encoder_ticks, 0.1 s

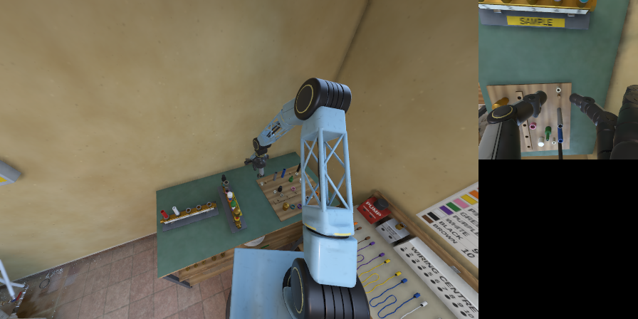R joints 3 51 17 102 -26 29 8, 727 121 224, 4 2 -100, 93 38 4, 42, tips 0 -34 176, 30 122 159, 0 32 178, -30 125 157. Torso joints 732. Base. Head 3 47. Camera 20 208 1103, 68 4 -73, 5 -100 0
2077,2626,2237,3206,1757,2373,2142,42,0,-34,176,30,122,159,0,32,178,-30,125,157,732,0,0,2048,2083,2583

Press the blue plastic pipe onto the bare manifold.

2132,2655,2243,3164,1751,2388,2088,42,0,-33,176,30,126,156,0,32,178,-30,124,157,733,0,0,2048,2083,2583
